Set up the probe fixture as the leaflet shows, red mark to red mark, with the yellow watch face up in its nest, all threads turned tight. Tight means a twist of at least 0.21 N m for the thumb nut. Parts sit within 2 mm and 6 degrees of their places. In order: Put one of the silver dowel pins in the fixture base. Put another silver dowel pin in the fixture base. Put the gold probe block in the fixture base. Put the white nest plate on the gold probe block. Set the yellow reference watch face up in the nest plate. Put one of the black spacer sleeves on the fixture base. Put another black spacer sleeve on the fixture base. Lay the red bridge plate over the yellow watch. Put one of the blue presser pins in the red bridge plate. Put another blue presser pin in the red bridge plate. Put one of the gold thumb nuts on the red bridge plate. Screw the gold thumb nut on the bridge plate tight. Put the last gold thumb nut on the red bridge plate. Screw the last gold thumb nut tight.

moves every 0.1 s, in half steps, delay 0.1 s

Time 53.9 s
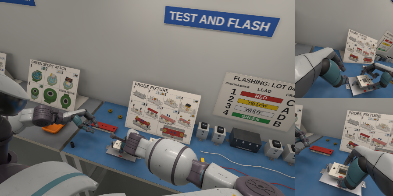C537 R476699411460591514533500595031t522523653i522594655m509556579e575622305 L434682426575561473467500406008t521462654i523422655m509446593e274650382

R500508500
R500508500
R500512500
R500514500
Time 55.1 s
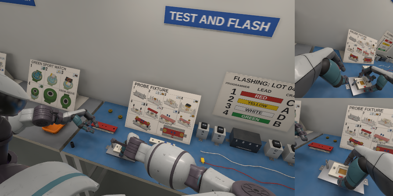C537 R476705411460590513533500595031t523524653i522594655m509556579e574627304 L434682426575561473467500406008t521462654i523422655m509446593e274650382

Rt500499500i500499500
Ri500501500
R500504500t500499500
Rt500499500i500501500
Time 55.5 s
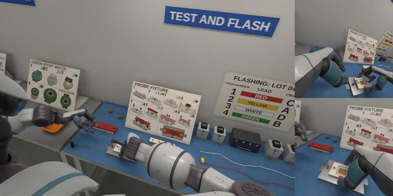C537 R476705411460590513533500595033t523522653i521596655m509556579e574627304 L434682426575561473467500406008t521462654i523422655m509446593e274650382

Ri500501500
Rt500494500i500505500m500500501
Rt499491500i500507500m500499506
Rt498490500i500508500m500498509
Rt498492500i500506500m500498509
R500502500500502500500t499499500i500505500m500500507
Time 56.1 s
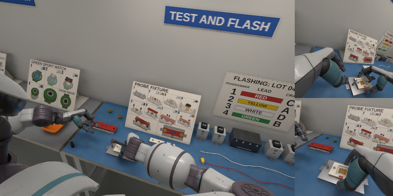C537 R476706411460590514533500595043t522515653i522601655m509555584e574627304 L434682426575561473467500406008t521462654i523422655m509446593e274650382

Rt500502500i500499500m500500505
Rt500503500i500496500
hold
hold
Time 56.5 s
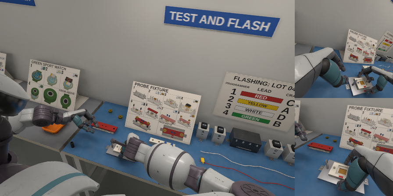C537 R476706411460590514533500594044t521514653i522603655m509554592e574628304 L434682426575561473467500406008t521462654i523422655m509446593e274650382

R500498500
R503486497
R511466496i500498500
R527446490501498503500i500499500e518454471
R550436483502496505500e524440443
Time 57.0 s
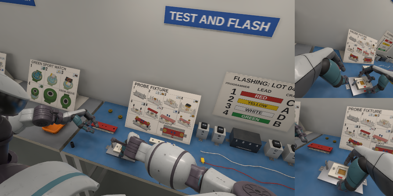C537 R477703411460590514533500594043t521514653i522601655m509554592e575626303 L434682426575561473467500406008t521462654i523422655m509446593e274650382

R575446475503496508500e525442412
R591466469502496510500e522444398
R602486465501496512500
R606496465502496510500
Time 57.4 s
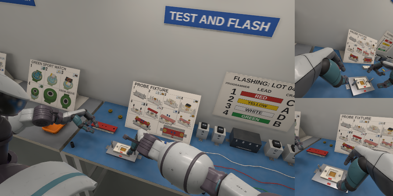C537 R491692406455588515531500595042t522515653i522601655m509554592e579614287 L434682426575561473467500406008t521462654i523422655m509446593e274650382

R606502465502496510500
R604502464502496510500e501452421
R597502465500496509500e498456437
R586502471501496507500e497462454
